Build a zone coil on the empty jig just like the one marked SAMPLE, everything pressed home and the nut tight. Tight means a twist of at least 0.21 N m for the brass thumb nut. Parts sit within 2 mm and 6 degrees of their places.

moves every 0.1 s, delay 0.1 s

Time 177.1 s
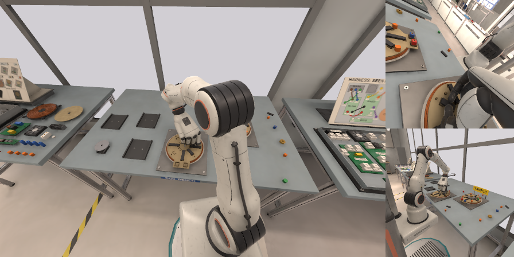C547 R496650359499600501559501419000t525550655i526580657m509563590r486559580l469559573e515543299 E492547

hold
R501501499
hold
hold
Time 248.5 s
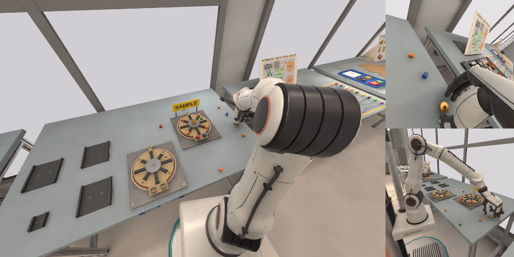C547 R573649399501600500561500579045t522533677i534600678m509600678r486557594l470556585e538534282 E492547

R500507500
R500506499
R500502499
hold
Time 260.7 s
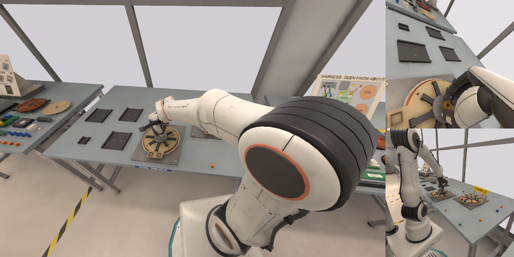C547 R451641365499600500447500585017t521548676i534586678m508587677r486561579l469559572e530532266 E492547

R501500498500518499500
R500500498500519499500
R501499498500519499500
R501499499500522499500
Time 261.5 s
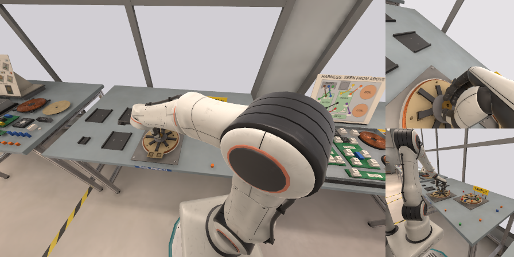C547 R451641365499600501520500598018t522548676i534586678m508587677r486561579l469559572e520534272 E492547

R500499500499550499500
R500499500499552499500
R501499500499553499500
R501499500499553499500
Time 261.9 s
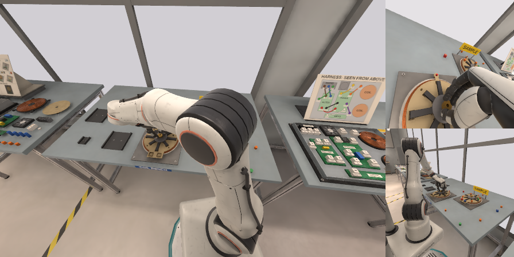C547 R450641366498600501582501557018t522547676i534586678m508587677r486561579l469559572e502541285 E492547

R501499501499554500500
R502499501499557500500
R502499500498558500500
R502500500499558501500
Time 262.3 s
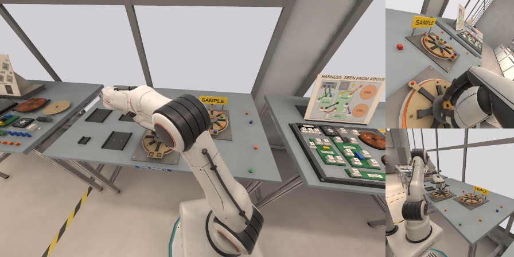C547 R451641366500600502598501478018t522547676i534585678m508586677r486561579l469559572e491555301 E492547

R502500500499558501500
R502499500499553501500
R503499500499549502500
R503499499500544502500
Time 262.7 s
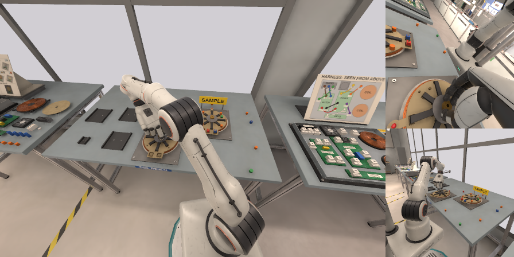C547 R451641366501600501550501414017t521547676i534585678m508586677r486561579l469559572e494561312 E492547

R503499499500540502500
R502499499500532502500
R502499499500518502500
hold
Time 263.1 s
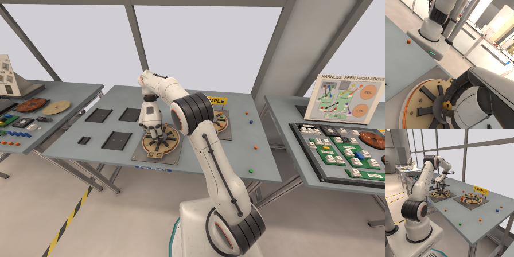C547 R451641366501600501499501400017t521547676i534585678m508586677r486561579l469559572e500558314 E492547

hold
R501499499500500501500t504530489i497485494m500487494
Rt502514496i499493498m500494498
R501499499500500500500t500499500i500501500m499500500
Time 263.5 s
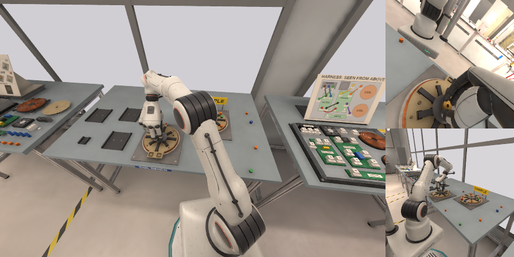C547 R451641366500600501497501400018t521547676i534585678m508586677r486561579l469559572e501558313 E492547

Rt500499500m500501500
Rt500499500i500502500m500502500
Rt500499500i500502500m500502500
Rt500497500i500504500m500504500
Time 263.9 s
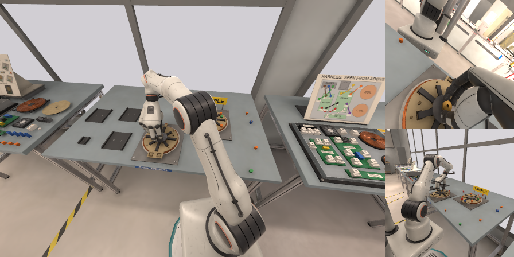C547 R451641366500600501498501400023t520544676i534588678m508589678r486561579l469559572e501558313 E492547

Rt501490500i499510500m501510500r500498506l501498505
Rt501489500i500511500m501510500r500498505l500498505
Rt501493500r500497509l501497508
Rr500500506l500499505
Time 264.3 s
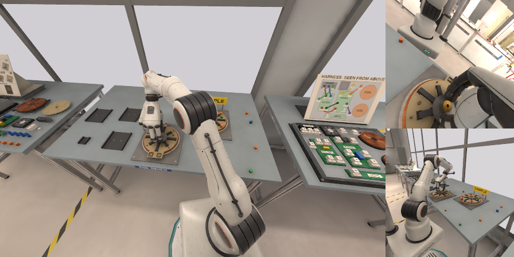C547 R451641366500600501498501400045t521533677i534599678m509600678r486558586l469557578e501558313 E492547

Rr500500505l500500504
R502499499r500500503l501500502
R506499496500492500500r500500503l501500502
R512500491500482501500r500499502l501500502
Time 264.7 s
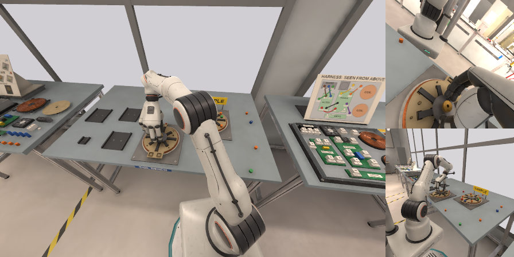C547 R452641366500600501502501400046t521533677i534600678m509600678r486558592l470556582e500557313 E492547

R515500489500476501500r500499502l500500502
R516499490500475500500l500499501
R515499490499474499500
R514499489499474499500t500501500
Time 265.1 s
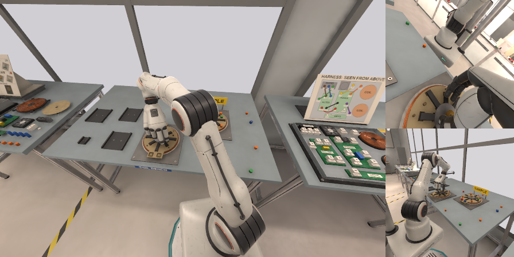C547 R458642362498600501538501408047t522532677i534600678m509600678r486557594l469555584e500554308 E492547

R511499490500475499500t499502500
R509499490500475498500
R506500490499474498500t497504499
R502500492499474499500t495503499
